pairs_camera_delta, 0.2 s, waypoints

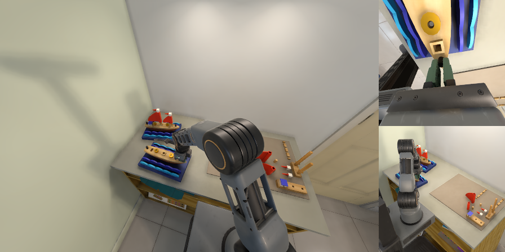R -37 186 721, 0 70 71, 35 -67 66, 10. Base. Camera 1556, 0 -70 -71

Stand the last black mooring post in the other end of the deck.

position x=+0 y=+10 z=+10 rotation rx=+0.0 ry=+0.2 rz=+0.1 grip=-10 | base forward=+0 left=+0 turn_left=+0.0
